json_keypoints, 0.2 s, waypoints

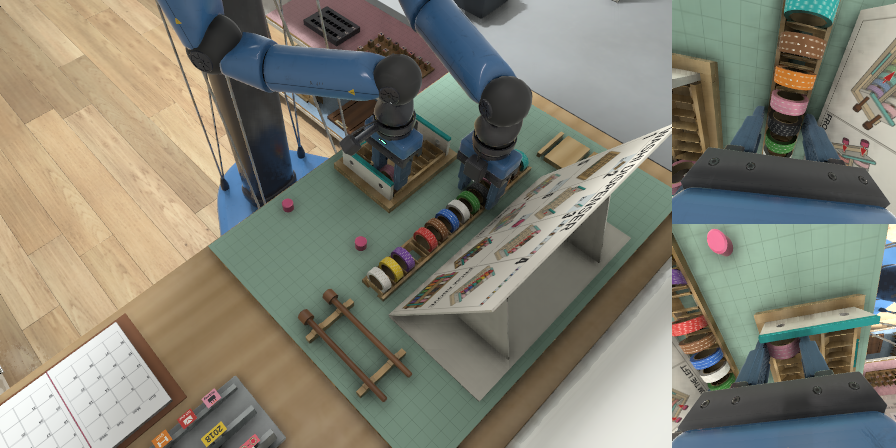R 441 -40 65, 0 -1 -100, -100 0 0, 42. L 572 60 41, 0 0 -100, 100 0 0, 54. Base. Camera 856 -507 832, -44 34 -83, 67 74 -5
{"right": {"points": [441.1, -39.8, 185.4, 471.7, -40.4, 65.3, 409.9, -40.5, 65.5]}, "left": {"points": [572.3, 60.7, 161.5, 609.0, 60.5, 41.4, 535.2, 60.3, 41.5]}, "base": [0.0, 0.0, 0.000]}

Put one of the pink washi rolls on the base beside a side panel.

{"right": {"points": [440.9, -39.4, 177.6, 470.1, -39.9, 57.6, 412.0, -39.9, 57.6]}, "left": {"points": [572.3, 60.7, 161.2, 609.4, 60.4, 41.2, 535.5, 60.2, 41.2]}, "base": [0.1, 0.1, 0.000]}
